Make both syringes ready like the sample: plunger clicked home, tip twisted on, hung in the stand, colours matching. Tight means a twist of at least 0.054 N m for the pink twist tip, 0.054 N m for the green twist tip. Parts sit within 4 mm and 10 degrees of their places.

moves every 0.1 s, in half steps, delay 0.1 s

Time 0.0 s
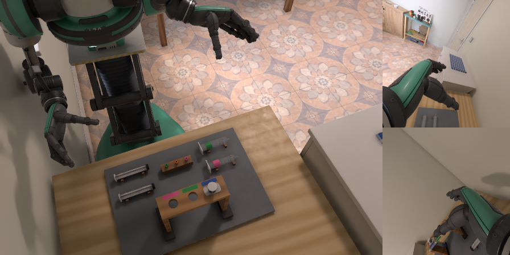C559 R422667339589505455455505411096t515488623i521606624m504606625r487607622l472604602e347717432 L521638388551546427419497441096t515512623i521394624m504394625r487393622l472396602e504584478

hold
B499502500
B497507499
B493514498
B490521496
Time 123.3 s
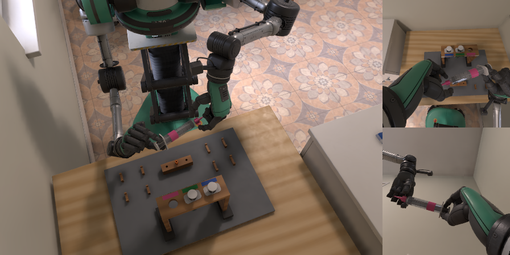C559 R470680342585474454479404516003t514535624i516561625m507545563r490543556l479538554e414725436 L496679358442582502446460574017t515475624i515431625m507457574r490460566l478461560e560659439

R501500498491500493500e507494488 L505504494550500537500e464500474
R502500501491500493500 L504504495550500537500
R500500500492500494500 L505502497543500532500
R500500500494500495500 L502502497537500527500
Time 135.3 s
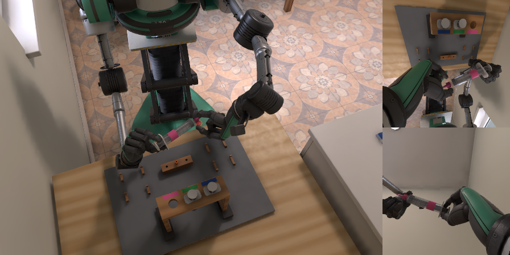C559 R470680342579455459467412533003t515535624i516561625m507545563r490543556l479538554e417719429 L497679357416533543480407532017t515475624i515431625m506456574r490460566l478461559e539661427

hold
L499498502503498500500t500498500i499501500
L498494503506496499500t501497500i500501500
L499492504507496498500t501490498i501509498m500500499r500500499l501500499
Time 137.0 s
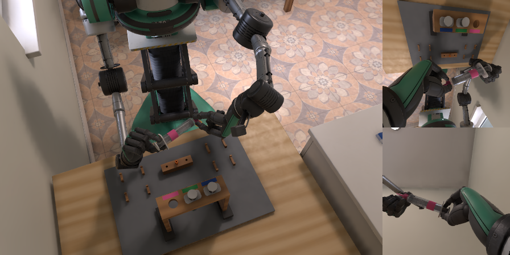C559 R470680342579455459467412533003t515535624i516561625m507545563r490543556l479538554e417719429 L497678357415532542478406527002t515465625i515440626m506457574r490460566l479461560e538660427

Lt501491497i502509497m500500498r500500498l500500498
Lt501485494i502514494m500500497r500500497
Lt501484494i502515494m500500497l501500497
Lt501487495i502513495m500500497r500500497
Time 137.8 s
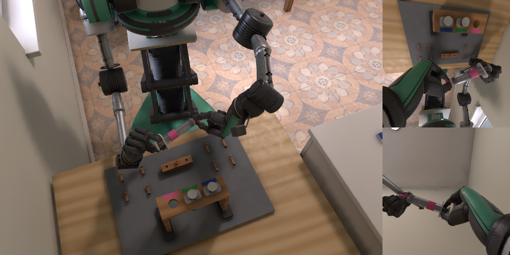C559 R471680342579455459467412533003t515535624i516561625m507545563r490543556l479538554e417719429 L497678357415532542478406527000t516462624i516443625m506456569r491460561l479460555e538660427

Lm500500497l500500498
Lm500500497r499499498l500499498
Lt501486495i503514495m500500497
Lt501485495m500499498l500499499
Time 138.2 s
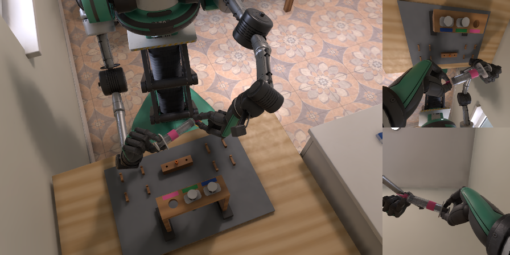C559 R470680342579455459467412533003t515535624i516561625m507545563r490543556l479538554e417719429 L497678357415532542478406527000t516462624i516443625m506456565r490460558l479459552e538660427

Li502514495m500499498r500499499l500499499
hold
hold
Lt502478490i504524489m500500501r500498500
Lt504468483i507532482
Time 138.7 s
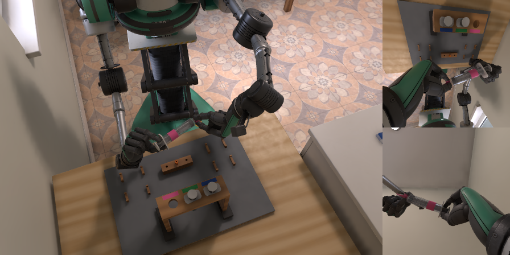C559 R470680342579455459467412533003t515535624i516561625m507545563r490543556l479538554e417719429 L497678357415532542478406527000t516461624i516442625m506455563r490459557l478458551e538660427

Li506533482r500499499
Lt504468483i506534481
Lm500500499
hold
hold
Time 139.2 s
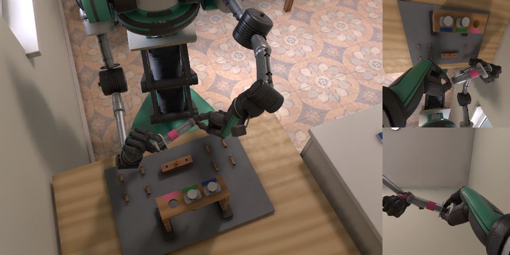C559 R471680342579455459467412533003t515535624i516561625m507545563r490543556l479538554e417719429 L497678357415532542478406527000t516460624i516443625m507455563r490457556l478458551e538660427

Li507533481l501502502
hold
Ll501502502
Ll501502502
hold
Ll501501501
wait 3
R500498500503500502500 L500496503492500494500
R499498502506500505500 L500494503484500488500
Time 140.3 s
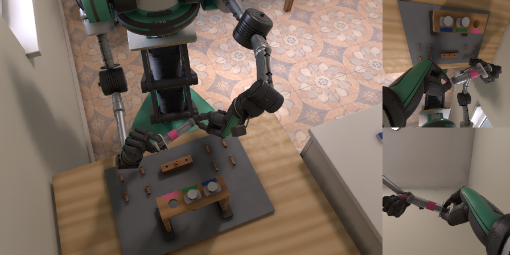C559 R471680342579455459467412533003t515535624i516561625m507545563r490543556l479538554e417719429 L496678357415532542478406527000t516460624i516443625m507455563r490457556l479462554e538660427

R500498503508500506500 L499494504478500485500
R499498502508500506500 L498494503477500484500
R499498502508500506500e499512514 L499494502480500484500e532494515
R499498502508500506500e503512515 L499496502483500486500
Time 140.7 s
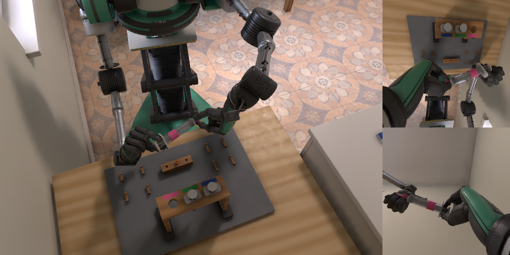C559 R471680342581461457471409528003t515535624i516561625m507545563r490543556l479538554e416721431 L496677358419547536468414540000t516460624i516443625m507455563r490457556l479462554e544661429

R500498500506500505500 L499496502484500488500
R500498500506500505500 L499496502483500489500
R500498500506502505500 L499494502483500489500
R499500502506502505500 L498496503484500488500
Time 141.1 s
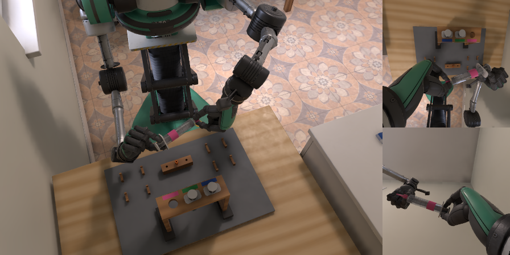C559 R471680342582466455474407524004t515535624i516561625m507545563r490543556l479538554e416723433 L497677358424557530461422550000t517460623i516443625m507455563r490457556l479462554e549660432

R499498502506500505500 L498496503483500486500
R499498502508500506500 L498496503483500486500
R500498500508500506500 L499496502483500486500
R500498500506500505500 L500496503484500488500
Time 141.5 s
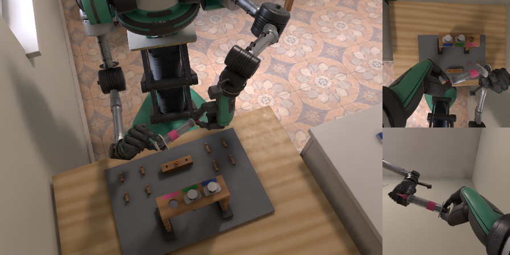C559 R470680342583471453478405520004t515534624i516560625m507545563r490543556l479538554e414724435 L496677358429567523455432558000t517460623i516443625m507455563r490457556l479462554e552660433

R502498501506500505500 L500496503483500489500
R499498502506500505500 L498498503483500489500
R499500502505500504500 L499498502489500491500
hold
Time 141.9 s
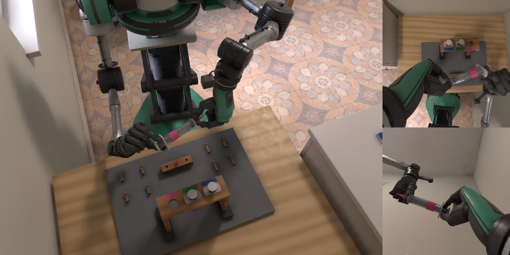C559 R470680342584475452480403516005t514533624i517559624m507545563r490543556l479538554e412725436 L496677358435574516450442565000t518459623i516441626m507455563r490457556l479462554e555660435

hold
hold
hold
R500498500503500502500 L499498502495500496500
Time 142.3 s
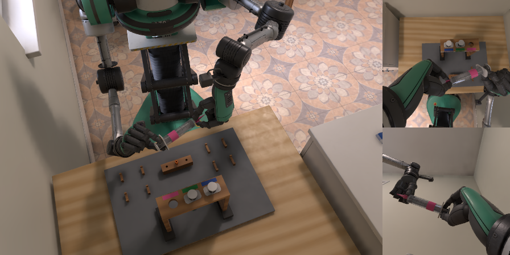C559 R470680342584475452481403516005t514533624i517559624m507545563r490543556l479538554e412726436 L496677358435575516450443565000t518459623i516441626m507455563r490457556l479462554e555659435

R500498500505500504500 L498498503491500493500
L498498503489500491500
R500500503502500504500 L499498502491500493500
R502500501502500504500 L500498500494500495500
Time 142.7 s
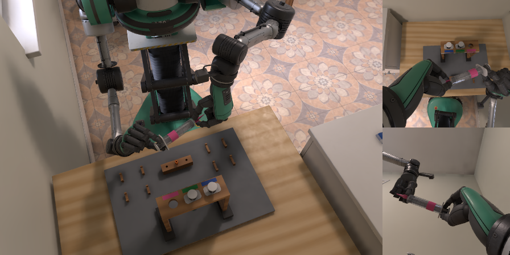C559 R470680342585477452482403514005t514533625i517559624m507545563r490543556l479538554e411726437 L496677358439578512448449568000t518458623i516441626m507455563r490457556l479462554e556659436

R500498500503500502500 L500500500495500496500
hold
hold
Ll500500501
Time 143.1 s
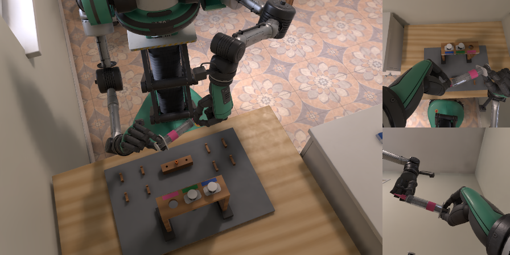C559 R470680342585479452483402513004t514533624i517559624m507545563r490543556l479538554e411726437 L496677358440579510447451569000t518454621i517446624m507455563r490457556l479462554e557659436

hold
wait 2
Lt498497498i502511495m500501508r500502507l500499504
Lt497519503i499487502
Lt497523503i498483502
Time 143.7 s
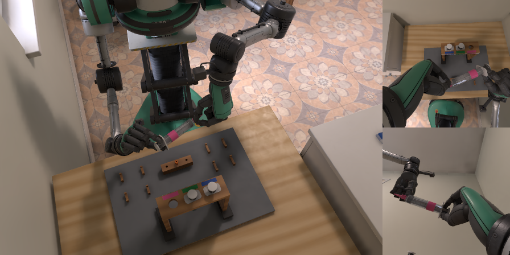C559 R470680342585479452483402513004t514533624i517559624m507545563r490543556l479538554e410726437 L496677358440580510447452569000t518456622i517446624m507456567r490459560l479462557e557659436

Lt498519502l500500502
Lt499509500m500500502r500500502
Li500498500
Lm500500502r500500502
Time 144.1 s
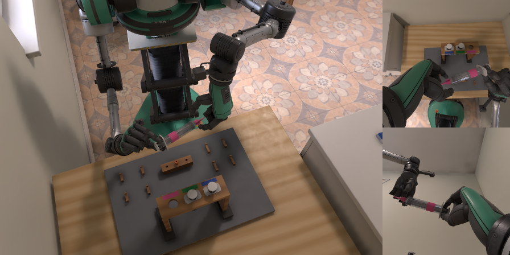C559 R470680342585479452483402513004t514533624i517559624m507545563r490543556l479538554e410726437 L496677358440580510447452569018t515476624i515430626m507456571r490459563l478461559e557659436

Lt500500501m500500502r500500502
hold
hold
Lt500499500
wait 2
R502500501497500498500 L501502498508500509500
R502500501495500496500 L504506495519502521500
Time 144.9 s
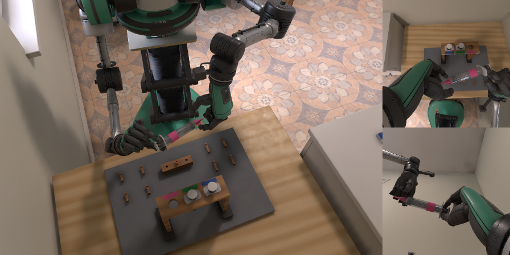C559 R470680342585479452483402513004t514533624i517559624m507545563r490543556l479538554e410726437 L496677358440580510447452569018t515476625i515429626m507456574r490460566l478461560e557659436

R500502500494500495500 L505512494530502529500
R500500500494500495500 L505514494536502531500
R500500500494500495500 L502514494535502530500
R500498500495498496500 L501510496528502525500
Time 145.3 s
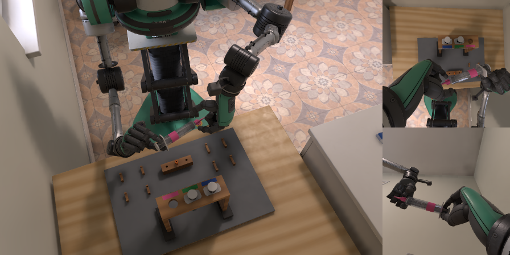C559 R471680342584475452480403517004t514533624i517559624m507545563r490543556l479538554e412725436 L496678357428565524458431559018t515476625i515429626m507456574r490460566l478461560e553662434

R499500502497498498500 L500506500518502517500
R499500502498500499500 L500502500508500509500
L499500502503500502500
hold
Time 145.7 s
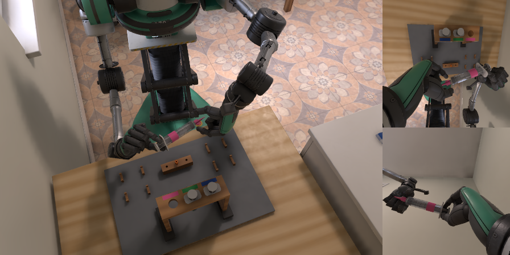C559 R470680342584472454478404519004t514533624i517559624m507545563r490543556l479538554e413725435 L496679357420550533468418549018t515476625i515429626m507456574r490460566l478461560e549663432

R500498500
hold
hold
Lt500495500i500507500
L500500500
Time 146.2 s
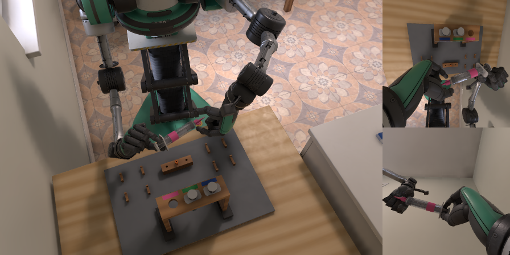C559 R470680342584472453478404519004t514533624i517559624m507545563r490543556l479538554e414725435 L496679357420550533468418548018t515476625i515429626m507456574r490460566l478461560e549663431

Lt500495500i500507500
Lt500495500i501507500
Lt500496500i501507500
Lt500495500i501507500
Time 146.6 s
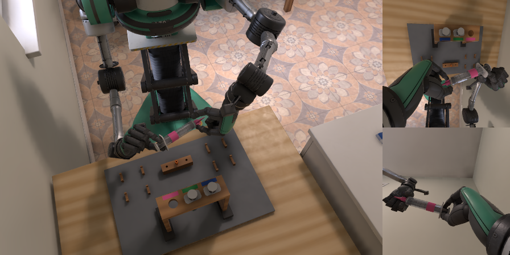C559 R470680342584472453478404519004t514533624i517559624m507545563r490543556l479538554e414725435 L496679357420550533468418548008t515470625i515438626m507456574r490460566l478461560e549663431

Lt500495500i501507500
Lt500495500i501506499
Lt500498499
Lt500492497i501509497m500500499r500500499l501499499
